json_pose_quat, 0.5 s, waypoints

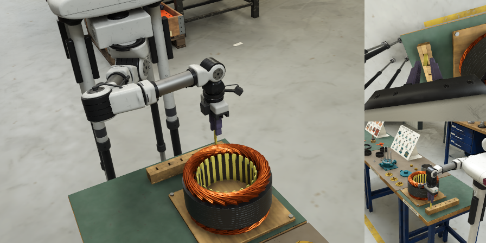R 541 185 913, -1 -1 -100, 100 5 -1, 24. Base. Camera 1635 -278 1725, -80 25 -54, 37 92 -11
{"arm": {"position": [0.541, 0.185, 0.913], "rotation": [0.000, 0.689, 0.725, -0.005], "gripper": 0.024}, "base": [0.000, 0.000, 0.000]}

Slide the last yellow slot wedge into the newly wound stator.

{"arm": {"rotation": [0.000, 0.691, 0.723, -0.005], "gripper": 0.000}}
